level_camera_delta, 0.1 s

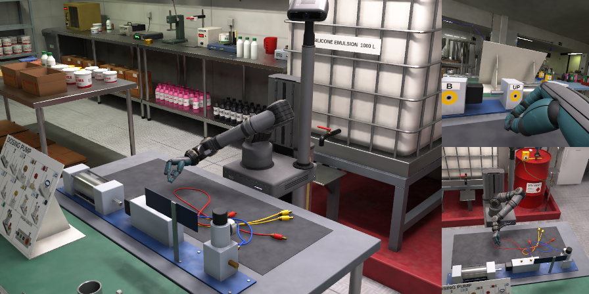R -198 736 1666, -25 65 -72, -93 -38 -2, 0, tips 11 36 105, 14 44 105, 5 37 58. Base. Camera 1696, -1 34 94, 100 2 0

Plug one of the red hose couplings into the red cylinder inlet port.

R518495481508487498500t502493500i500506500m500500502 B500500500
